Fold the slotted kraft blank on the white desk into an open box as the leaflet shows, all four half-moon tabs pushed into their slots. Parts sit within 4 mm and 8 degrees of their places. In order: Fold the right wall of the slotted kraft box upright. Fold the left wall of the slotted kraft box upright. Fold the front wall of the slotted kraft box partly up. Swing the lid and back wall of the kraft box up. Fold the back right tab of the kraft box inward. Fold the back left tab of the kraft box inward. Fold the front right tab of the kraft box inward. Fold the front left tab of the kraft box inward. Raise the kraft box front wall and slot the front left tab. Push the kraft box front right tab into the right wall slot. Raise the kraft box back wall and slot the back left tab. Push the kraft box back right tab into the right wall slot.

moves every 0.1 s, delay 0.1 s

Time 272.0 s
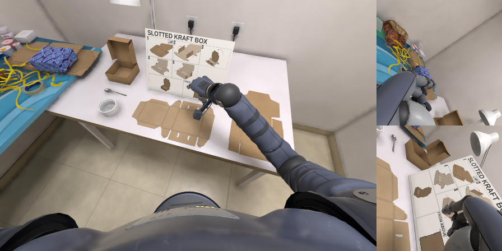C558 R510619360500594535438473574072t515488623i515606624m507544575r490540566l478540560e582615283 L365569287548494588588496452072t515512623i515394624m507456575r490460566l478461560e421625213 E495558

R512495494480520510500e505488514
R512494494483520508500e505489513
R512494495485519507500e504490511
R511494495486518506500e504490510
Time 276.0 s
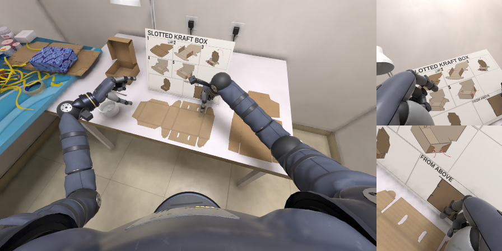C558 R517643372479597486506516598054t515499624i515594625m507544574r490540566l479539559e578609294 L442613364568562539471571436060t515505624i515402625m506456574r490460566l479461560e421624259 E495558

L532521534504508515500e498485533
L530521532504508515500e498482533
L528522530504509515500e500480533
L526521527504509515500e501478533
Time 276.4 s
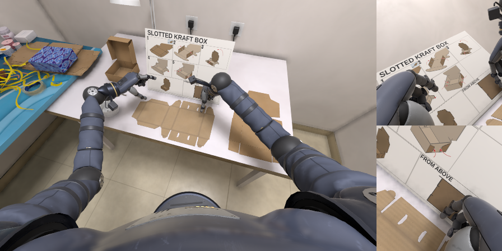C558 R517643372479597486506516598054t515499624i515594625m507544574r490540566l479540559e578609294 L456623378557574535448566446060t515505624i515402625m506456574r490460566l479461560e422617274 E495558

L522521525504508515500e505478531
L519520522504508515500
L516519518504509515500
L513517514504509515500
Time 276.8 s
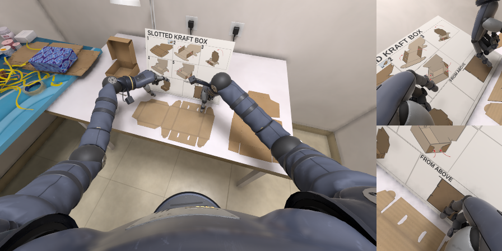C558 R517643372479597486506516598054t515499624i515594625m507544574r490540566l479539559e578609294 L466633389544584532427554458060t515505624i515402625m506456574r490460566l479461560e424607288 E495558

L508515510504508514500
L504508505503505509500
L501502502
hold
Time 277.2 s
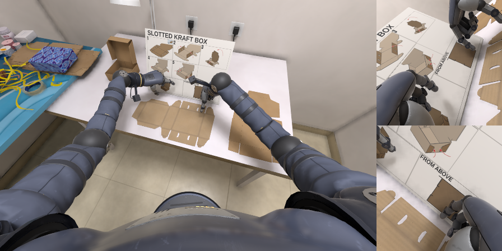C558 R517643372478597486506516598054t515499624i515594625m507544574r490540566l479539559e578609294 L469640394531589533414541470060t515505624i515402625m506456574r490460566l479461560e428600296 E495558

hold
R501513500 L501513500
R502525500501501501500 L502525499
R502524499 L502522499499501500500
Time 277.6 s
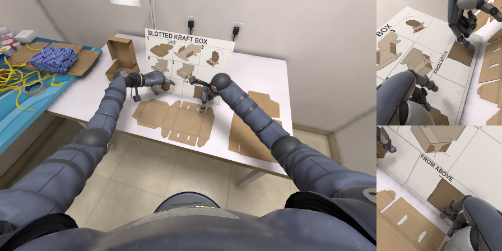C558 R517645372478597486506516599054t515499624i515594625m507544574r490540566l479540559e578609294 L469642394531589533414541470060t515505624i515402625m506456574r490460566l479461560e429600296 E495558

R501514499 L500513499
R498506496500499499500 L496505494500498501500
R495503492500497499500 L493504488500497501500
R494503490499496500500i500499501 L492503485500497500500
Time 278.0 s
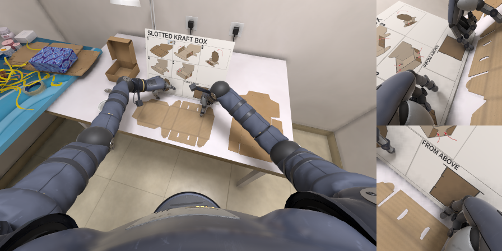C558 R517652371478597487507515599055t515499624i515595625m507544574r490540566l479539560e577611291 L469648393530590533414540470059t514504625i515402625m506456574r490460566l479461560e430601296 E495558

R494503490499497500500i500498501 L492502484500496499500
R494503490499497500500i500496501 L493502484500496499500
R494503489498496500500i501494501 L492502485499497499500t503503499
R494503489498496500500 L492502485499497500500
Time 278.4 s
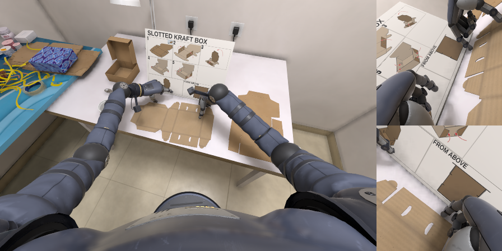C558 R515652368479597487502514599056t515499624i515598625m507544574r490540566l479539560e578612290 L466648387529589535415540465058t513503625i515402625m506456574r490460566l479461560e426609287 E495558

R494503489499496500500i501494501e504500499 L492502485500496500500t504504499
R494503489499496500500 L492502484500496499500t503504500
R495502490498497500500i501494501 L493502485500497499500
R497497495498498500500i500495501 L495503491
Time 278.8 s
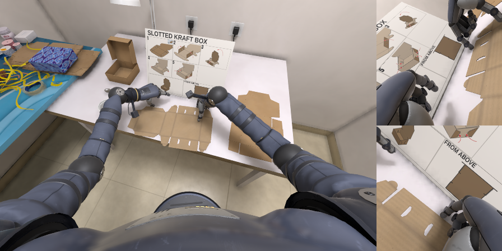C558 R512652364480597486496514599055t515499624i515595625m507544574r490540566l479539560e579612289 L463648380527589536417540461059t515504624i515402625m506456574r490460566l479461560e421614279 E495558

R499492501 L498503497499499500500
R500492503i499500500 Lt503505499
R500497501i500503499
hold
